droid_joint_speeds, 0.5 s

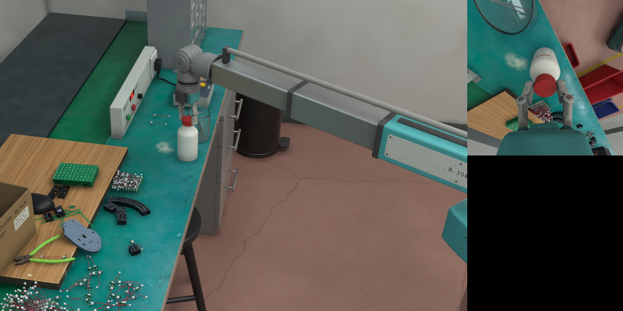R joints 75 232 232 0 -90 -90, 301 -908 134, 0 1 -100, -27 96 1, 35. Torso joints 579. Camera 1305 529 1156, -53 -65 -55, -79 61 5

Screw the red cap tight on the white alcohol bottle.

[0.00, 0.000, 0.000, 0.00, 0.01, 0.00, 0.99, -0.007]
